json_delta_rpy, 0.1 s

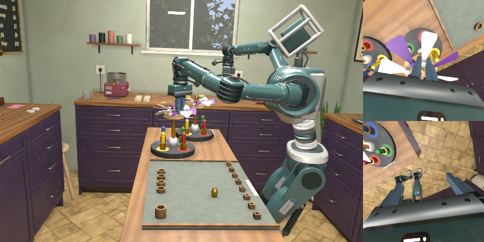R 383 -291 1140, 0 0 -100, 0 -100 0, 110. L 530 235 1081, -1 0 -100, 50 87 0, 11. Base. Camera 210 1521 1368, 23 -94 -24, -97 -24 4

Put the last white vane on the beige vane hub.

{"left": {"position": {"x": -0.2, "y": -0.6, "z": 0.0}, "rotation": {"roll": 0.1, "pitch": 0.0, "yaw": 1.6}, "grip": 0.00}}
